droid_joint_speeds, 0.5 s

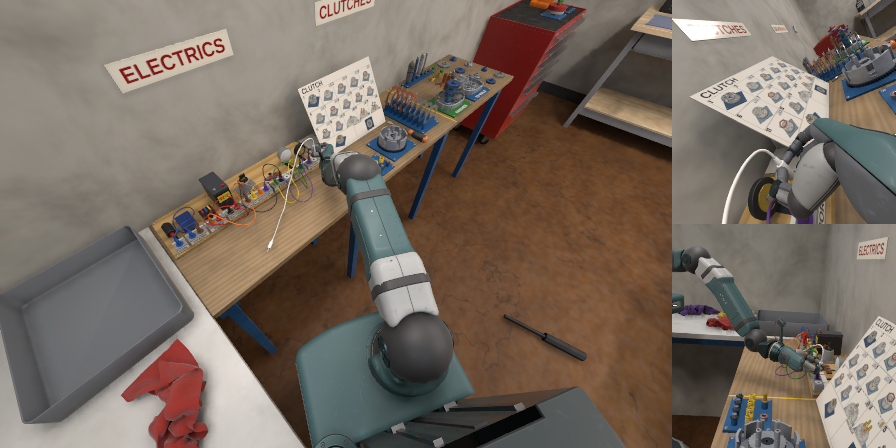R joints 4 74 65 -35 89, 889 -22 942, 81 55 -20, 53 -84 -13, 0, tips 17 36 106, 18 57 108, 6 45 62. Torso joints 687. Base. Camera 10 151 1629, 56 -18 -81, -30 -95 0

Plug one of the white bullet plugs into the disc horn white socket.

[0.00, 0.20, -0.12, -0.27, 0.07, 1.00, 0.000, 0.000, 0.000, 0.000, 0.000, 0.000, 0.000, 0.000, 0.000, 0.000, 0.000, 0.000, 0.000]
